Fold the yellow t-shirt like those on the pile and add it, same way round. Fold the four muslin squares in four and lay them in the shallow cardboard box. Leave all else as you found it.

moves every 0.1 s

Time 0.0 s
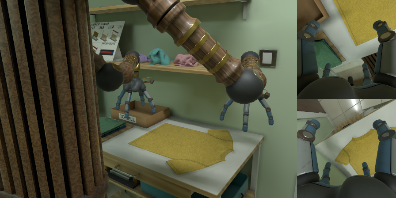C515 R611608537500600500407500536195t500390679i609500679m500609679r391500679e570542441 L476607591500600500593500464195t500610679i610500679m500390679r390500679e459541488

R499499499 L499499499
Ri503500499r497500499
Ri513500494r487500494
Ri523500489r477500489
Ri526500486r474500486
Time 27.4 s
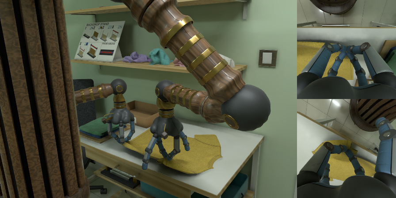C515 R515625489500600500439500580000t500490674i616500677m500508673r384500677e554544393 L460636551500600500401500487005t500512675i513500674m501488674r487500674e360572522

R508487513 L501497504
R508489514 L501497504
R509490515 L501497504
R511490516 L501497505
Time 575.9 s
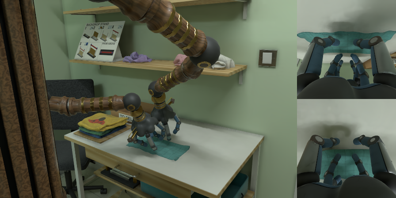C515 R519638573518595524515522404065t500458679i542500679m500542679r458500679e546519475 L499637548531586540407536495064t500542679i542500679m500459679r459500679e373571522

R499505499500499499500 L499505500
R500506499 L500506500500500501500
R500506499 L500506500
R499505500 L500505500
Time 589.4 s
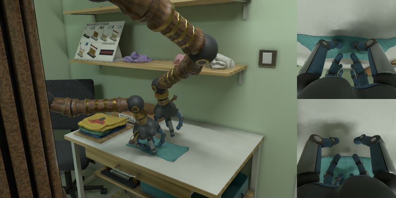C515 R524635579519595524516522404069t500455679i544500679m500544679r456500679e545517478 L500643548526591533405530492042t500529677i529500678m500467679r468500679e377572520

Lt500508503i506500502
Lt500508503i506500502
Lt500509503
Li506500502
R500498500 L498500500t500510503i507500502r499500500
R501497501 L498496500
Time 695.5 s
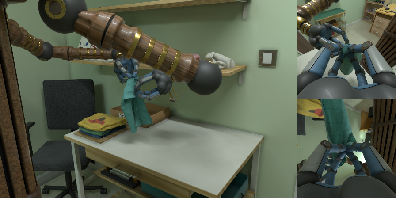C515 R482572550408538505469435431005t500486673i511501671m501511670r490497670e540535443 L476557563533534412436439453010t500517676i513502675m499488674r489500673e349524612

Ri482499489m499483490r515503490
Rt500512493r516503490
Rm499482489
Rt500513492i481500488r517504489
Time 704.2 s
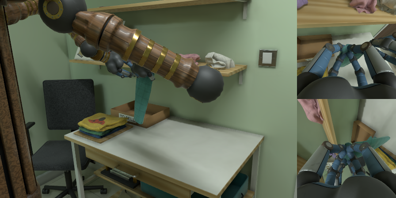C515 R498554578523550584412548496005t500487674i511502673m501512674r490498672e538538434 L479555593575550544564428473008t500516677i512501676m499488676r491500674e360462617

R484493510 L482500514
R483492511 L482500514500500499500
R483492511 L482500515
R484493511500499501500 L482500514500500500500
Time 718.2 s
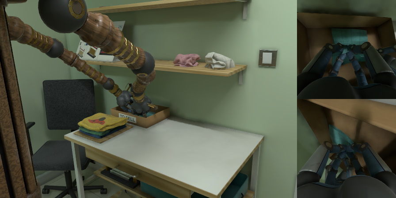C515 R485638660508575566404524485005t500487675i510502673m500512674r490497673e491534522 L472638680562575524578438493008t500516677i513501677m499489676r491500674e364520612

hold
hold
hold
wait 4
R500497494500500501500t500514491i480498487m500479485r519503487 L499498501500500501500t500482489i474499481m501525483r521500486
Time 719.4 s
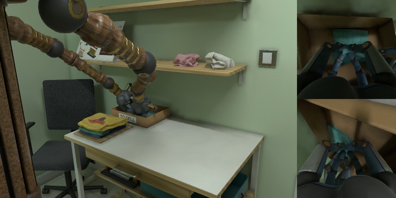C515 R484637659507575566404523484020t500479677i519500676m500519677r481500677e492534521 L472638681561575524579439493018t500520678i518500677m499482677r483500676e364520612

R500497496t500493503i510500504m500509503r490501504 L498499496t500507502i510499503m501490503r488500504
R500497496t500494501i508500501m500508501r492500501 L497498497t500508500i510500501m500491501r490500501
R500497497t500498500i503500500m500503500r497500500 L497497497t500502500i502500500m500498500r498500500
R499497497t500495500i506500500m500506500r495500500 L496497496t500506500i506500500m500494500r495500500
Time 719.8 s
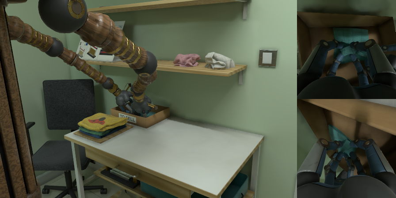C515 R485637658507575566404523484037t500471679i528500679m500528679r471500679e493534520 L471638680561575524579439493037t500529679i528500679m500472679r472500679e363519613

R499497496t500496500r496500500 L495497495t500504500
R499494495 L494496495
R498490494r498500500 L494493495r498500500
R498487493t500499500m500501500 L492490492
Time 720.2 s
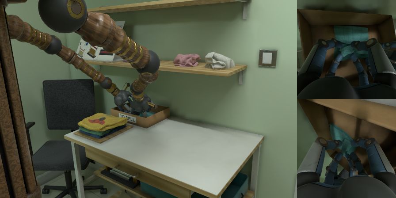C515 R484634657508575566404523485045t500468679i532500679m500532679r468500679e496533519 L468637679561576524579439493045t500532679i532500679m500468679r468500679e361515614

R498485491 L490488491
R497483490 L490486490501500499500
R496483489501499499500 L491485490502500498500
R496484489503499498500 L493484491503501498500
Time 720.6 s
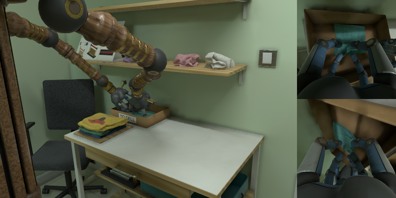C515 R483627653508574567404525484046t500467679i532500679m500533679r467500679e503531515 L463631675562574526578437492045t500532679i532500679m500468679r468500679e357505617

R496484490503500498500 L494483490503501498500
R495484490503500498500 L493483490502500498500
R496484489503500498500 L493483491502500498500
R495486488503500498500 L493484491503500498500
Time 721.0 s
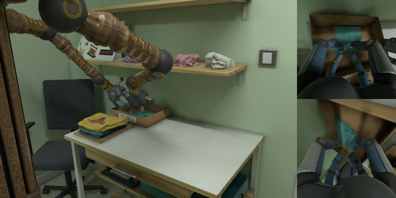C515 R481620649510570570405528486046t500467679i532500679m500533679r467500679e509531509 L460624672565570529575435489045t500532679i532500679m500468679r468500679e354496619

R495486488503500498500e507500494 L493485490503500498500
R495487488502500498500 L492486489502500498500
R495487488502500498500 L491486490502500498500e487493501
R495487487503500498500 L491487490502501498500e484497501
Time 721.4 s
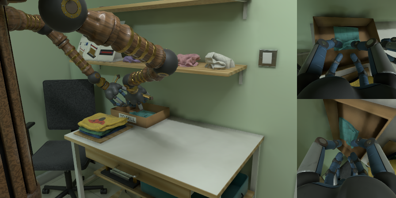C515 R479615644513567573406532487046t500467679i532500679m500533679r467500679e513531505 L457618668567567532574434486045t500532679i532500679m500468679r468500679e351488620

R494487486503500498500 L491487490503501498500e483499501
R494488486502500498500 L491488489503500498500e483501501
R494488486502500499500 L491487488502500498500e481501500
R494488485503500499500 L490487489502500498500e480501500
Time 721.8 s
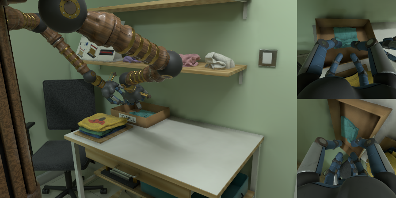C515 R477609639514564575407535488046t500467679i532500679m500533679r467500679e517533500 L452612664569564534572432484045t500532679i532500679m500468679r468500679e343485620

R494489485503500498500 L489488489502500498500e477504499
R494493485502500498500e504505493 L490492489502501498500e480507499
R495491488502500498500 L492490491502500498500e483506499
R496495490 L494495491501500499500e487507499
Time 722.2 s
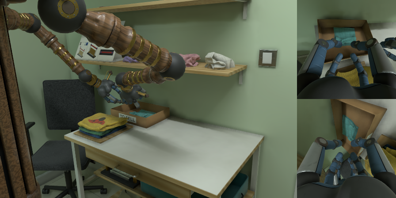C515 R474605633516561577408538489046t500467679i532500679m500533679r467500679e520534496 L448609660570562536570431482045t500532679i532500679m500468679r468500679e334485620

R499494494501500499500 L497494495501500499500e491505499
R499498496 L498498497
hold
hold
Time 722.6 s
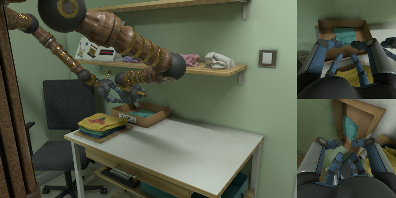C515 R474605632517561578408539489046t500467679i532500679m500533679r467500679e520534495 L447608659570561536570431481045t500532679i532500679m500468679r468500679e331486619

hold
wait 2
L501498497
R501498498 L502498497
hold
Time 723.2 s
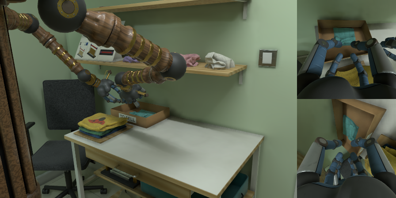C515 R474604632517561578408539489046t500467679i532500679m500533679r467500679e521534494 L448608659570561536570431481045t500532679i532500679m500468679r468500679e331485619

hold
hold
R501498491 L500499498501500500500t500501500i501500500m500499500r499500500
R503496483 Lt500502500i502500500m500498500r498500500
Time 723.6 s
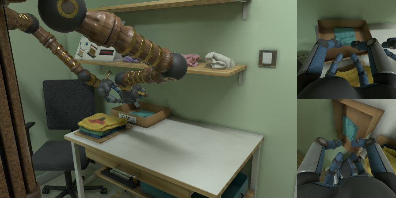C515 R474604630517561578408539489046t500467679i532500679m500533679r467500679e521534493 L448608659570561537570431481046t500533679i533500679m500467679r467500679e331485620

R505494476 L501499498501499500500
R506492471 L502499498502498501500t500502500i502500500m500498500r498500500e505503500
R507490469 L502499498i502500500
R507489470501500500500 L502500499502499501500t500502500i502500500m500498500r498500500
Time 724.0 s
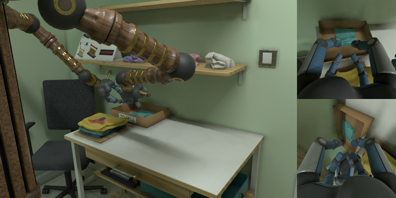C515 R478600617517560578408539490046t500467679i532500679m500533679r467500679e527533483 L448608659569561539571432481050t500535679i535500679m500465679r465500679e332486620

R507490472 L502502499502498501500i502500500r498500500e505507501
R509487474 L503501500t500503500i503500500m500497500r497500500e502509500
R509486475499499498500 L503501500502499501500e504507500
R509484476498498495500 L504500501503499501500t500502500i502500500m500497500r497500500e507505500
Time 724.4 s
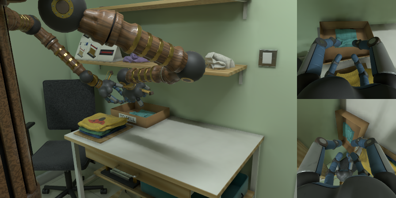C515 R481595606517560578409541488046t500467679i532500679m500533679r467500679e534531473 L450609659567561542572434480056t500538679i538500679m500462679r462500679e333487620

R509484476497497492500 L505504500503499502500t500502500i502500500m500497500e510508500
R509482477496495490500 L507504502503500503500t500503500i503500500r497500500
R509480477495495488500 L510507503503501503500t500503500i503500500m500497500r497500500e514510500
R509478478495495488500 L512508505504501502500i503500500e513516500
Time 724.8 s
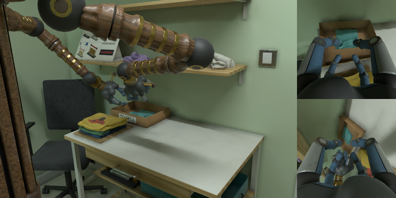C515 R486587596521561576418554480046t500467679i532500679m500533679r467500679e540520470 L454612661565561544574437477062t500541679i541500679m500459679r459500679e338490620

R509477479495495488500 L513508506504500502500t500503500i503500500m500496500r497500500e513517499
R509475480496495488500 L514507507504500503500i503500500e513516498
R510474482496495488500 L515507507504500503500t500504500i504500500m500496500r496500500e517516498
R510475483495495488500 L515509506503500503500m500498500r497500500e518518498
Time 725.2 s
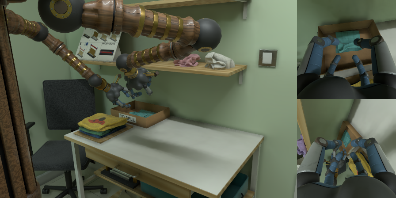C515 R491576588527561574431566470046t500467679i532500679m500533679r467500679e545505469 L460616665563561548577442473070t500545679i545500679m500455679r456500679e343497619

R511474486495495489500 L516508507503500502500t500504500i504500500m500497500r496500500e519514497
R511474488496495489500 L516507508502500502500e521512497
R512473489496494490500 L518508507501499502500t500503500i504500500m500496500r496500500e527510497
R512472490496493492500 L521507507500498502500e529510496
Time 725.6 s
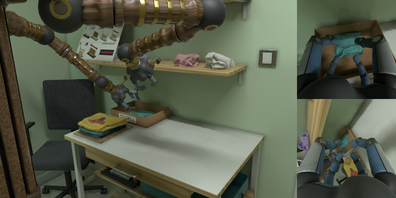C515 R496565583530561573446574460046t500467679i532500679m500533679r467500679e548488467 L468621669561562549579445473077t500549679i549500679m500452679r452500679e351502618

R513470490497494492500 L523506508499498502500t500503500i503500500m500496500r496500500e531511495
R512469490497494492500 L523507509498497502500e529513493
R511470492496493492500 L522507509499497502500t500504500i503500500m500496500r496500500e531512492
R510471493496493492500 L521506509499498502500m500498500r498500500e531509491
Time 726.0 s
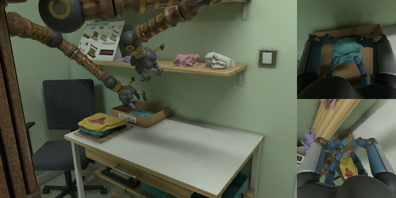C515 R501552579530561573460578451046t500467679i532500679m500533679r467500679e549468462 L478624674557565550581447477085t500552679i552500679m500448679r448500679e363506616

R510474494497493492500 L518507509499498502500t500503500i504500500m500497500r497500500e529511491
R510476496497493492500 L515506509499498502500e527511491
R511477500496493491500 L512504508498498502500e525505491
R512477505496492491500e493472495 L509503508497498503500e528502491
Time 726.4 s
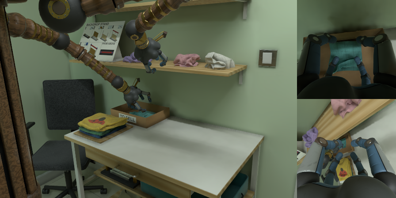C515 R507541579530561573477579443046t500467679i532500679m500533679r467500679e546451458 L485628678553569549584449481089t500554679i555500679m500446679r445500679e373509613

R514480508496492491500e497486492 L507506508497498504500e531500489
R516484509496492491500e499495493 L507506506497498503500e533499488
R514488508496493491500e501502494 L507507505497498503500e533501486
R511491505497494492500e503507495 L505509504497499504500e534502484
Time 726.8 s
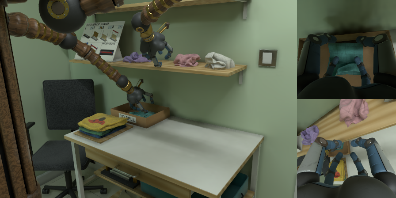C515 R513535583530562573494577437046t500467679i532500679m500533679r467500679e545446454 L488632682548574547587452486089t500555679i555500679m500445679r445500679e385509610

R507494503498495494500e504509496 L502510501498500504500e530505485
R504496501499497496500e503508498 L501507500499500502500e524506487
R501499500e502506500 L499504498e516505491
R499499500e501504502 Le508503495
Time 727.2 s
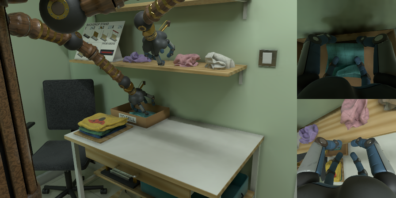C515 R515534583530561573501576435046t500467679i532500679m500533679r467500679e546448452 L490635683547576545588454486089t500555679i555500679m500445679r445500679e393510606

Re501503502
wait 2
L497499497
hold
R498500500500499500500
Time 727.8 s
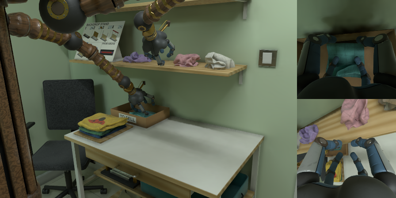C515 R515534584530561573501576436046t500467679i532500679m500533679r467500679e546449452 L489635683546576545588455486089t500555679i555500679m500445679r445500679e393510606

hold
R498499500
hold
hold
L496499496e502503498
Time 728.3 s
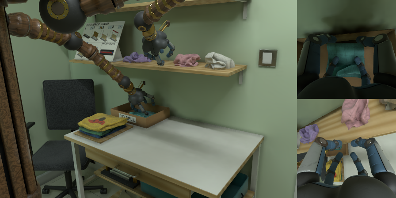C515 R515534584530561573501576435046t500467679i532500679m500533679r467500679e546449452 L489635683546576545588455486089t500555679i555500679m500445679r445500679e393510606

L494499494499499501500e499503500
L492500493e496503501
L492500492499500501500e494503502
L491500492
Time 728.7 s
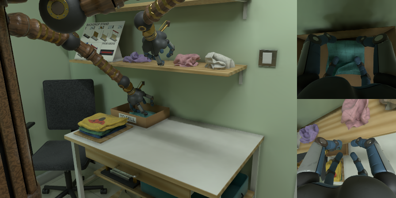C515 R515534584529561573501576435046t500467679i532500679m500533679r467500679e546449452 L487635681545577545589456488089t500555679i555500679m500445679r445500679e389510607

L491499491499500500500
L492499491499500501500e494502502
L492499492499500501500e495504502
L492500492499500501500
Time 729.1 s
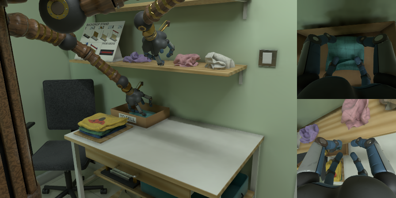C515 R515534584529561573501576435046t500467679i532500679m500533679r467500679e546449452 L484635678544579544589457488089t500555679i555500679m500445679r445500679e384510609

L492500493
L493500492499500500500
L492499492498500501500
L492498493
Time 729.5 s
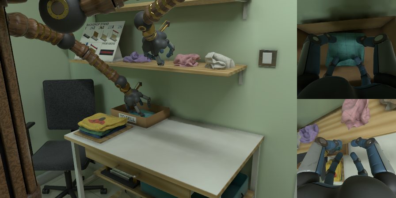C515 R515534584529561573501576435046t500467679i532500679m500533679r467500679e546449452 L482635675543580542590457489089t500555679i555500679m500446679r445500679e381509611

L492499493499500501500
L492500493499500501500
L493499493499500501500
L492499492499500501500
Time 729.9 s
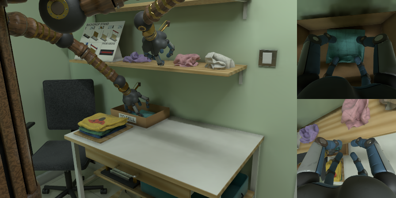C515 R515534584529561573501576435046t500467679i532500679m500533679r467500679e546449452 L479636673542581541590459490089t500555679i555500679m500446679r445500679e379507612

L492499492498500502500
L492498494
L493498493499500501500
L492499493499499501500
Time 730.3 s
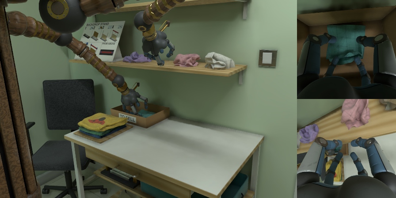C515 R515534584529561573501576435046t500467679i532500679m500533679r467500679e546449452 L476635670540583540591460491089t500555679i555500679m500446679r445500679e377505613

L493498493499500501500
L493497493499500501500
L493496493499500501500
L493495493
